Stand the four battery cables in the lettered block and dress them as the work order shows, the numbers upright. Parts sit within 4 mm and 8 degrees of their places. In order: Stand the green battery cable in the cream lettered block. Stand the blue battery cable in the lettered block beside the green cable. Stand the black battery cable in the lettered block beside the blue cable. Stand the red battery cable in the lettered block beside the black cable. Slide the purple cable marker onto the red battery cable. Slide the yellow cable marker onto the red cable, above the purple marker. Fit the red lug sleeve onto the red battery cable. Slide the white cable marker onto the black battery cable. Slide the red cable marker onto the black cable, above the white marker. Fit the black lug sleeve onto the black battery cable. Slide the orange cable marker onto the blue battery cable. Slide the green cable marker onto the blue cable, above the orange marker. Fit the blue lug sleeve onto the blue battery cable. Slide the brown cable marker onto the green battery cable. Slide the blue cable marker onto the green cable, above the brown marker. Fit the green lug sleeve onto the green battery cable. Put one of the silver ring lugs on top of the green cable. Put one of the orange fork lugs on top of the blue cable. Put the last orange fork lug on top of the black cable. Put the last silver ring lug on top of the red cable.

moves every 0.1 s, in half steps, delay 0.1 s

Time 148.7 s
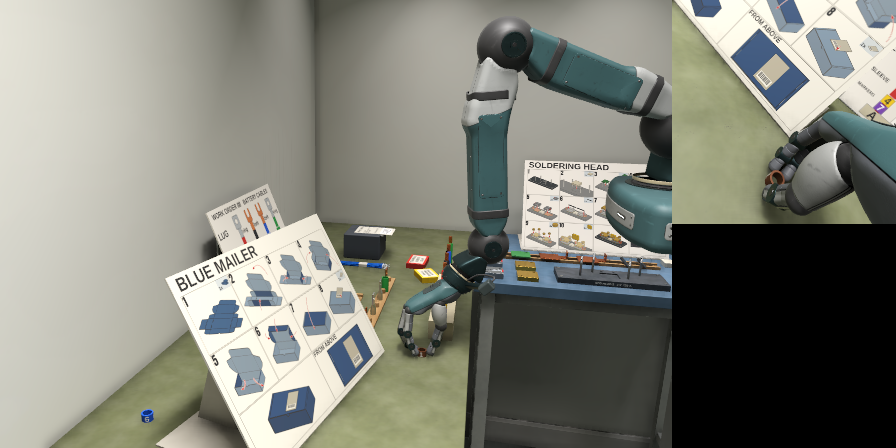C514 R543622506498599490401500515012t515533625i524560626m506561625e574482511

Rt500505498i499498499m500499499
Rt501510497i499497498m500498499
R500500500t501514496i499496498m500497498
Rt501512496i499495498
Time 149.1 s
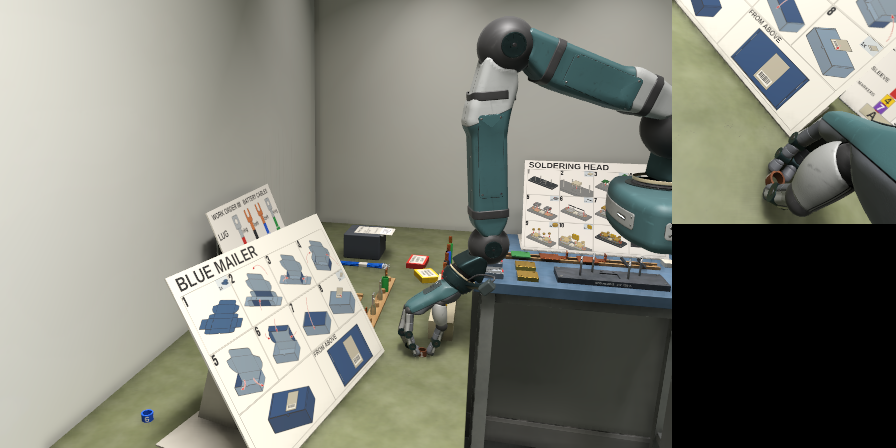C514 R543622506498599490401500515011t515535624i524560625m506561625e574482511

R500496500t501510497i499494498m500496498
R500480500m500495498
R500458500
R500428500
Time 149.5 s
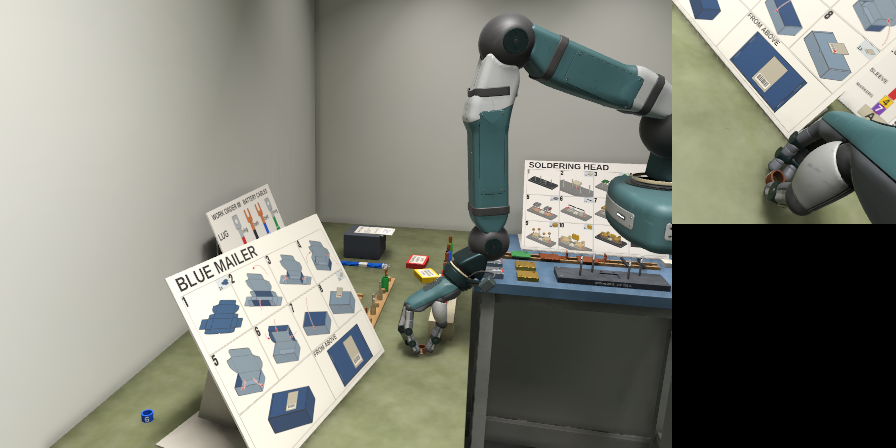C514 R543618506498599490401500515010t515535624i524560625m506561625e576478511

R500408500
R500396500
R502394502
R506396515500504500500
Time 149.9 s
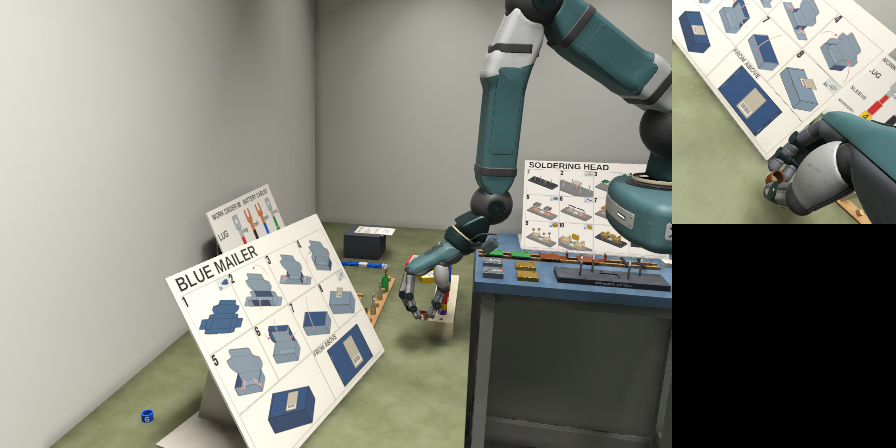C514 R543597506498599490401500515010t515535624i524560625m506560624e589459511

R511402529500508500500
R520418555500514500500
R525438576500522500500
R531460592500526498500
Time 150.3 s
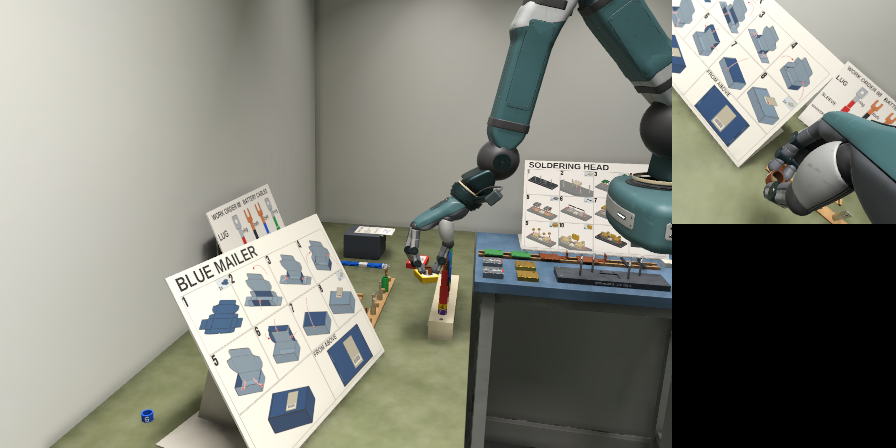C514 R548579519496599490404499527010t515535624i524560625m506560624e606445515

R534476601500528498500
R536490605500530500500
R536498607500530500500
R538502607500530498500
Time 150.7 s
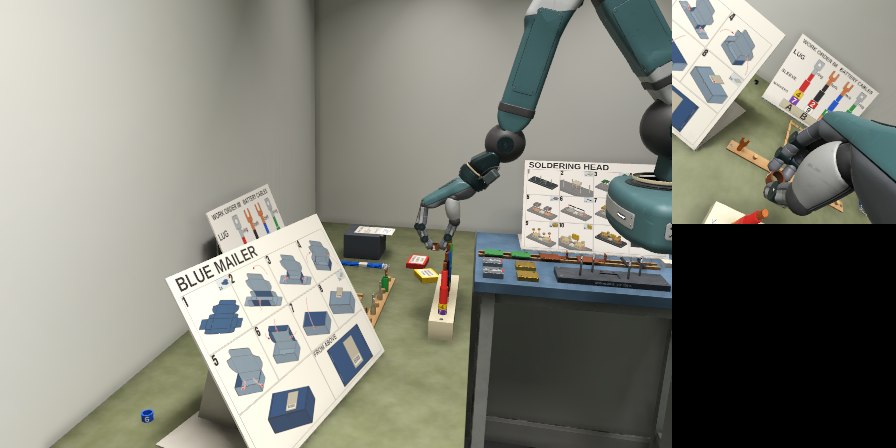C514 R555576539495599490412500547010t515535624i524560625m506560624e613442523

R537504609502530498500
R537504609502530500500
R539504611502530500500
R539504609502530500500
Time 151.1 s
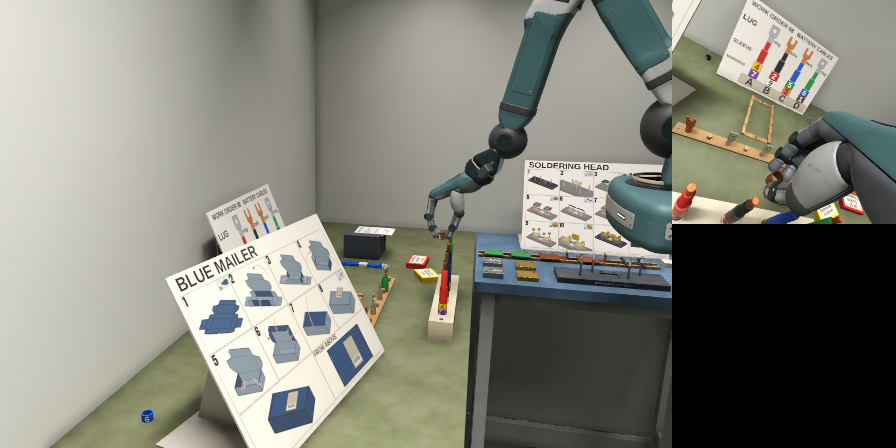C514 R561577558493599491422500563010t515535624i524560625m506560624e616442532

R539504609500530500500
R538506607500528500500
R537510599502524500500
R528518572502516500500
